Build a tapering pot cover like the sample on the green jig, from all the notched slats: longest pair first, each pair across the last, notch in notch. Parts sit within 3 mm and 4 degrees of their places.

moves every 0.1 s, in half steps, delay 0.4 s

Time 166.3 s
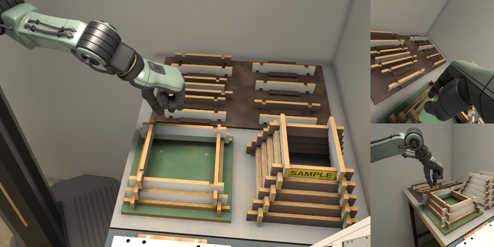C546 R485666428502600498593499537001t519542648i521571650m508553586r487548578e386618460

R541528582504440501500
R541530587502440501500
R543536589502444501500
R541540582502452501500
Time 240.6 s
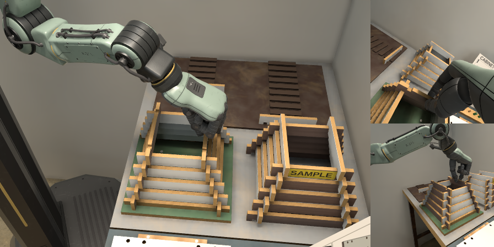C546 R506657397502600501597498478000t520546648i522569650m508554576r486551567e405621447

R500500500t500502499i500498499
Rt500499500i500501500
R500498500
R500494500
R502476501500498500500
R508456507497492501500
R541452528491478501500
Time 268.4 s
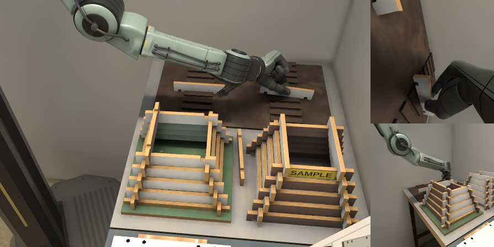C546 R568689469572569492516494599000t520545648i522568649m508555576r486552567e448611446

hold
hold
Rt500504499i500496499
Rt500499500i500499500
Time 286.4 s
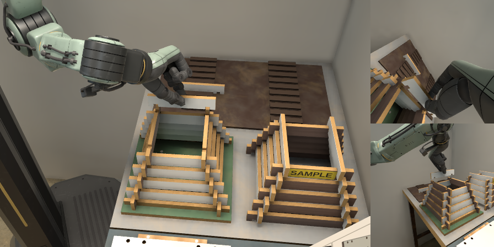C546 R492646413550586500517490598000t519545648i522568650m508554576r487551567e408621444

hold
R500504500501500498500
R500512500503500497500
R498516499
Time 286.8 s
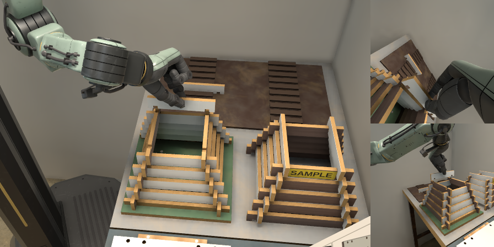C546 R492646413550587499517491598000t519545648i522568650m508554576r487551567e408621444

R498516499
R499516502
R499516502
R500516500
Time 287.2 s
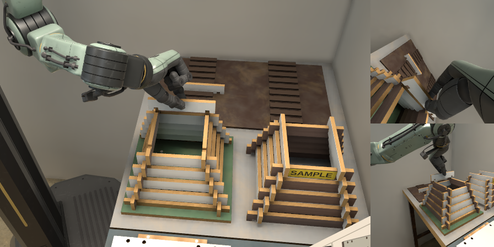C546 R492649413551586501517489598000t519545648i522568650m508554576r487551567e408621445

R500516500
R500512500
hold
hold
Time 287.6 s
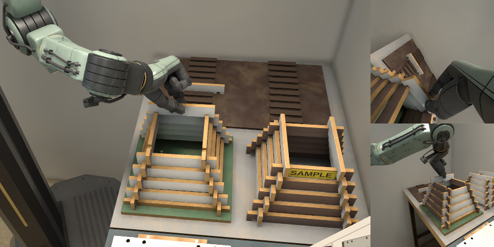C546 R492652413551586501517489598000t519545648i522568650m508554576r487551567e407621445

R500502500t502508498m500500499
Rt501504499i500496498
R500500500t500499500i500501500m500500501
Rm500500501
Rt500499500
Ri500501500
R500496500
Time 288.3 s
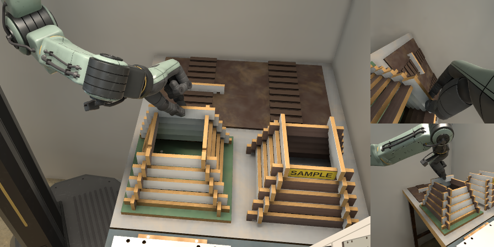C546 R492654413551586501517489598000t519544648i522569650m508554576r487551567e407621446

R499476502
R503456509501500503500
R511452544501500509500m500500501r500499501
R520464580501500517500t501499500i500501500m500501504r500498506
R523488598500500521500m500499508
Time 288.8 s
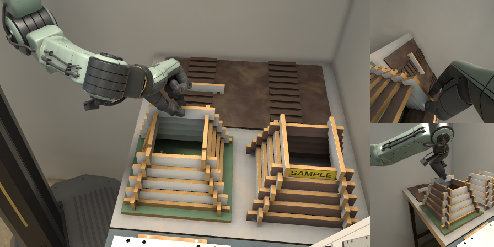C546 R492651413551586501517489598000t519543648i522570650m508554577r487551567e407621445

R524508600501498521500t501498501m500499505r500499507
R525520598503498522500m500497506r500499507
R524528596503500524500m500499505r500499506
R524534596503500524500m500499504
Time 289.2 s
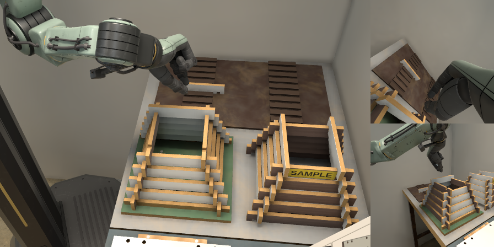C546 R495644428540592500519492598001t519543648i522571650m508554581r487549572e407621446

R525542598502500526500m500501502
R526554601503502528500m500501502r500500501
R526570595503502528500
R522586581504500527500
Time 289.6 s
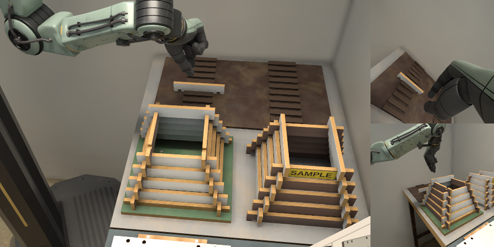C546 R499650450522598500520495598001t520541649i522571650m508552588r487548579e409621446

R517598558504502520500
R511598537503502516500
R505578518503500509500
R500554506503500505500
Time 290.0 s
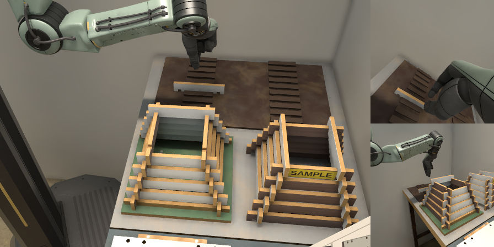C546 R503666471499600501521500598001t520541649i522571650m508553590r487548580e418620446

R500526500
hold
R498500499
hold
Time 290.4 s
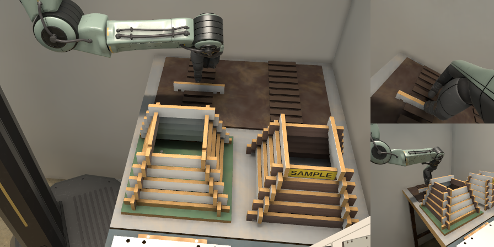C546 R504683476489599502522500598001t520541649i522571650m508553590r487548580e424619447

hold
R502502501
R502512501
R501522503
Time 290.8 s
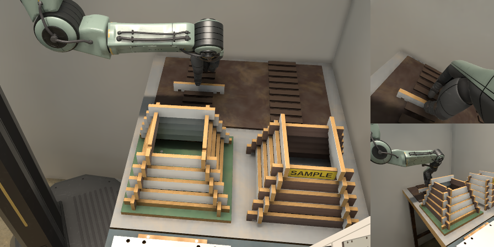C546 R504684476490599502522500598001t520541649i522571650m508553590r487548580e423619447

R501526503
R500522500
R500512500
hold
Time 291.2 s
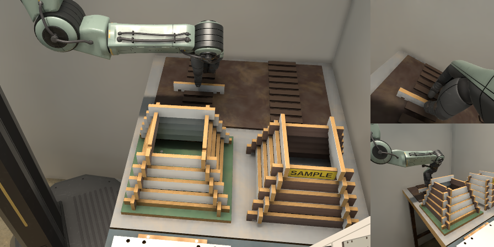C546 R505687476490599502522500598001t520541649i522571650m508553590r487548580e424619447

hold
Rt500502500i500498500
R500502500t500506500i500495500
hold
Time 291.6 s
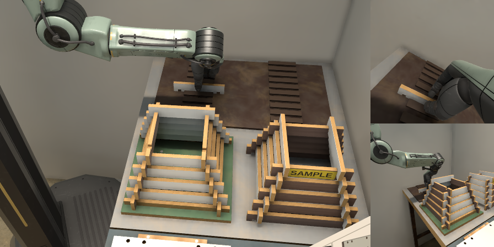C546 R505690476490599502522500598001t520541649i522571650m508553590r487548580e425619447

R500496500t500501500
R500476500t500504498i501496498m500500499r500500499
R500452500500504500500t501508497i502492497m500500496r500500497
R499422497500516500500t501512496i502490496r500500496
R498400493500528500500t501510497m500500496r500500496
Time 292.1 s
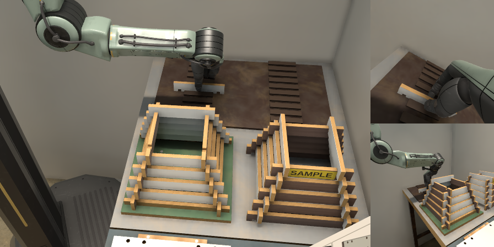C546 R505690476490599502522500598000t520544649i521569651m508553590r487548580e425619447

R498396487500542500500m500500496r500500496
R500402481500554500500m500500496r500500497
R500412475502560501500i501491497m500500496r500500497
R500422466501560503500m500500496r500501497
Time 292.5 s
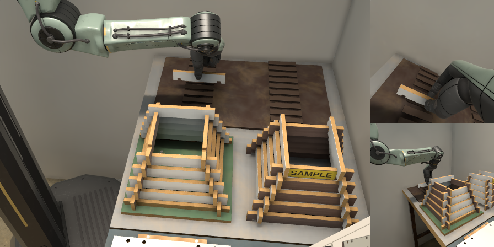C546 R505673476491600504533500594000t519545648i522568650m508553586r487548576e419620447

R503434459499560502500
R503444453500560500500m500500497r500501497
R503456444500560500500m500501497
R503466438498560499500
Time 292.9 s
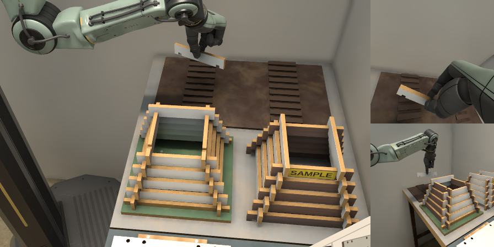C546 R505653470493599508570499571000t519545649i522568650m508553580r487549572e409621447

R504480436498560499500m500501498r500502498
R504492434498560499500
R504496434498560499500
R500500435498560499500
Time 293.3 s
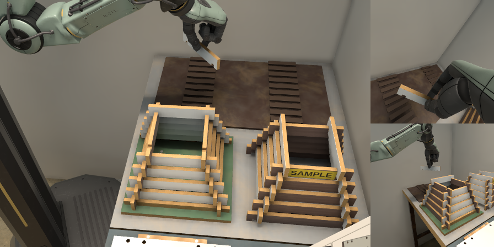C546 R506642458497599511595499532000t519545649i522568650m508554577r487550569e402621448

R498502436498560499500
R498500436498560499500
R493500437496560499500
R491502436496560501500
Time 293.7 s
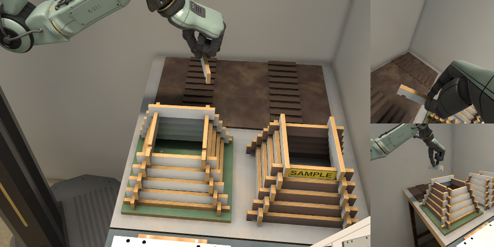C546 R506641444502599511599499487000t519545649i522568650m508554576r487551567e397620449

R489502436497562501500
R487500437498562499500
R482500438496560501500
R481500435496560501500
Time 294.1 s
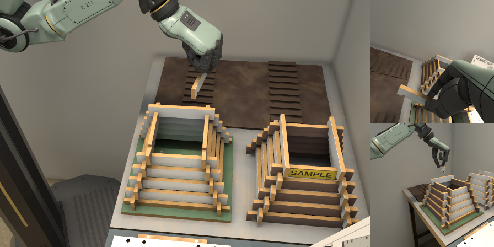C546 R505641430507599508583499444000t519545649i522568650m508554576r487551567e395620449

R477502434497560501500
R472502430497560501500
R470502425497560501500
R466502422497560503500
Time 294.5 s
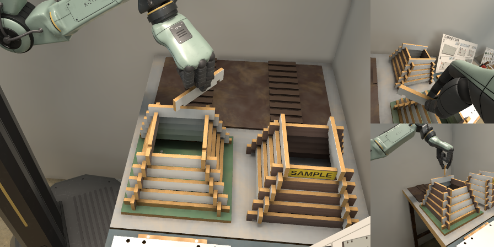C546 R502641416511599504549498413000t519545649i522568650m508554576r487551567e399620448

R464504417497556503500
R466508417497550501500t502510497
R477520442499534502500
R488528473499516504500
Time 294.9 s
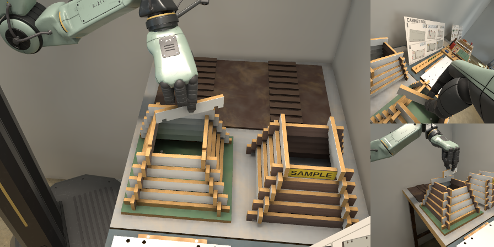C546 R495641399511599498505498400000t519545649i522568650m508554576r487551567e406621447

R496520492
hold
R500500500498500499500
hold
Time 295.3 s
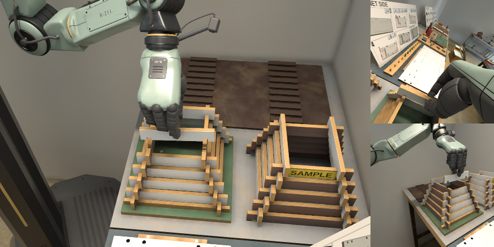C546 R490645386509599496479498402000t520545649i522568650m508554576r487551567e410620446

R501502498
R501508498503502499500
R499514497504504499500
R499514497
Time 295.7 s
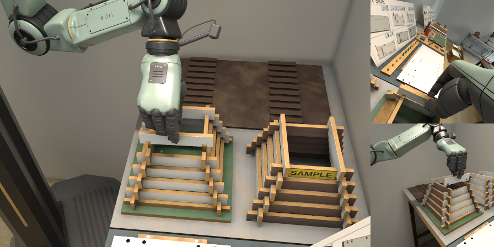C546 R490646386509599495479497402000t520545649i522568650m508554576r487551567e410620446

R500516500
R499518502
R500516500
R500514500
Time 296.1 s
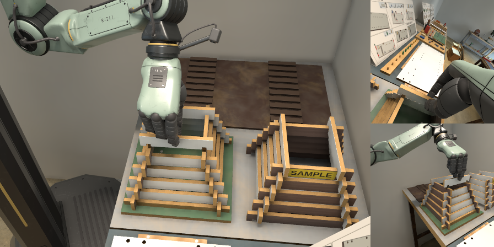C546 R489648386509599496477499403000t520545649i522568650m508554576r487551567e410620446

R500514500
R500510500
hold
hold
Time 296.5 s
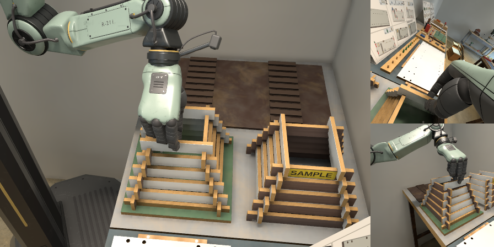C546 R489652386509599496477499403000t520545649i522568650m508554576r487551567e409621446

Rt501505499i500496499
R500500500t499500500i500499500
Rt500499500i500501500
hold
Rt500499500i500501500
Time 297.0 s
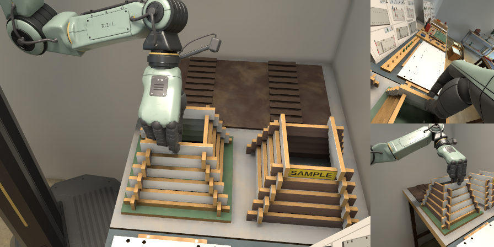C546 R490653386509599496477499403000t520545649i522568650m508554576r487551567e409621446

R500496500i500501500
R500480500t500495500i499505500m500500501r500500501
R502462501t501491500i499509500m500501504r500498506
R508446501t500489500i498511500m500500506r500497508
R521434500t500489500i498512500m500498509r500497508
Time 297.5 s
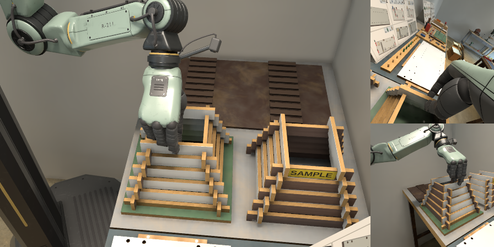C546 R489653386509600496477499403000t519542649i522569650m508554576r487551567e409621446

R540440500t500489500i499511500m500499505r500499506
R555450499t500489500i499511500m500500503r500500504
R566464498t500489500i500511500m500500503
R571474500i500507500m500500503
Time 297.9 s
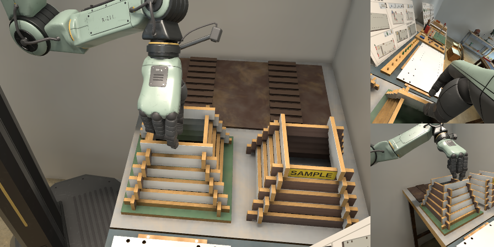C546 R491644386510599496477499403015t519533649i520579650m508554581r487549574e414620444

R573482501m500499504r500500501
R571488500501500498500
R557494499
R540496500
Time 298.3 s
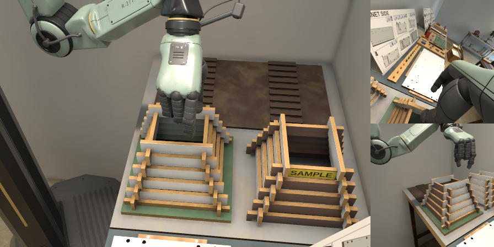C546 R504634386509600496477498403035t519519649i519594650m508553587r487548579e430617440

R521498500
hold
hold
hold
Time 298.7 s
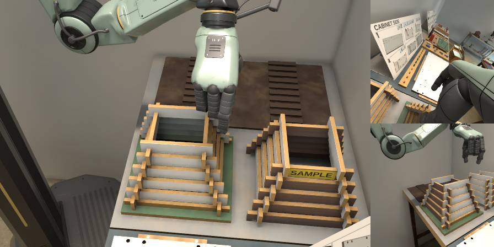C546 R518632386509600497477499403037t519517649i520595650m508552590r487548580e442614438

hold
hold
hold
hold
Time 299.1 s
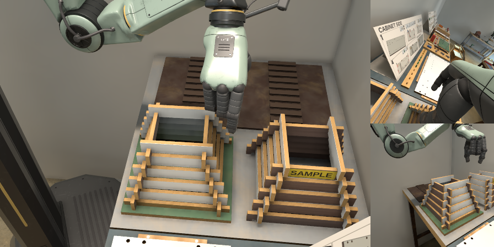C546 R519631386510599497477499403037t519517649i520595650m508552590r487548580e442613438

hold
hold
hold
hold
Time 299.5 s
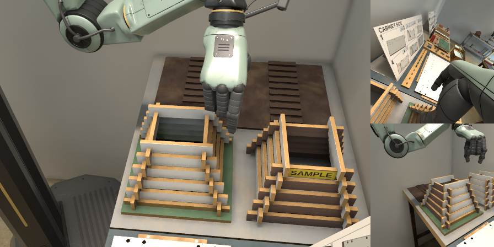C546 R520631386510599497477499403037t519517649i520595650m508552590r487548580e442613438

hold
hold
hold
hold
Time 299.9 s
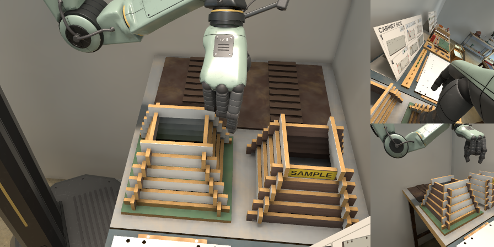C546 R519631386510599497477499403037t519517649i520595650m508552590r487548580e442613438

done
